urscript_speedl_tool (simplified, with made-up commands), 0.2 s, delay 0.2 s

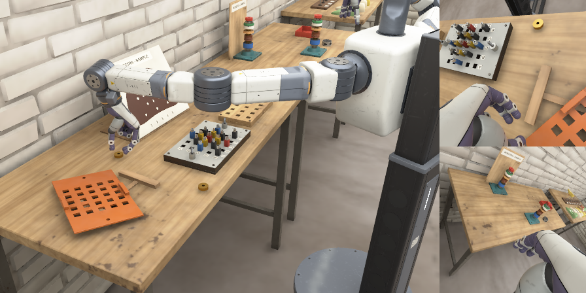R 513 398 1740, 0 100 0, -24 0 97, 96, tips 15 -12 123, 21 106 124, 4 106 125, -13 107 122, -28 104 102. L -293 634 1117, -34 92 -18, -86 -38 -34, 24, tips 15 -27 124, 24 -67 126, 6 -67 125, -10 -40 66, -21 -39 60. Base. Camera 726, 0 49 87, 100 0 0

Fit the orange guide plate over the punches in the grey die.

right: speedl(in_tool([0.000, 0.000, 0.000, 0.00, 0.00, 0.00]), a=5)
right: rq_move(0)
right: set_thumb([0.000, 0.000, 0.000])
right: set_index([0.000, 0.000, 0.000])
right: set_middle([0.000, 0.000, 0.000])
right: set_ring([0.000, 0.000, 0.000])
right: set_little([0.000, 0.000, 0.000])
left: speedl(in_tool([0.153, 0.007, 0.059, 0.16, 0.06, -0.15]), a=5)
left: rq_move(190)
left: set_thumb([0.000, 0.000, 0.000])
left: set_index([0.000, 0.000, 0.000])
left: set_middle([0.000, 0.000, 0.000])
left: set_ring([0.000, 0.000, 0.000])
left: set_little([0.000, 0.000, 0.000])
set_base([0.000, 0.000, 0.00])
